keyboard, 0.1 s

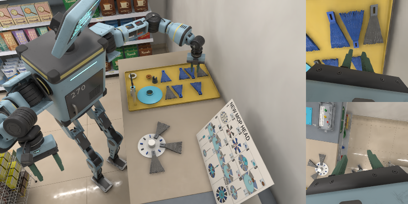R -385 717 370, 17 94 -30, -86 0 -51, 60. L 225 996 1218, 0 100 0, 98 0 -20, 26. Base. Camera 1073, -4 73 69, 100 5 0

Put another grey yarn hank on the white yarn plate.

L> d11 f2 w26 q4
